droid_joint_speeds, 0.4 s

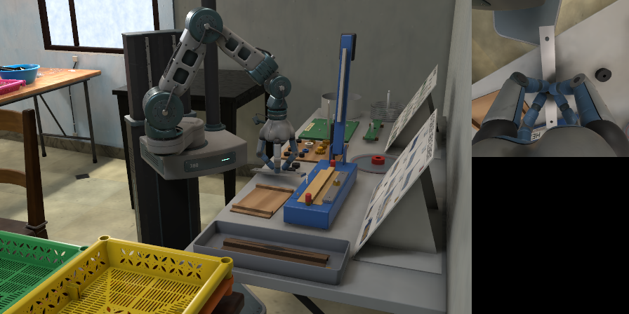R joints 41 -117 22 116 0 42 17, 271 231 43, 0 0 -100, 52 86 0, 18, tips 0 -14 151, 8 0 149, 0 23 156, -24 0 156. Torso joints 532. Base. Camera 1571 -578 613, -84 43 -33, 46 89 -2

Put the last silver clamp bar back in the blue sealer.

[0.00, 0.00, 0.00, 0.00, 0.00, 0.00, 0.00, 0.85, 0.000, -0.039, 0.020, 0.056, 0.000, 0.030, 0.000, 0.059, 0.030, -0.057, 0.000, 0.031, 0.000, 0.000, 0.000, 0.000]
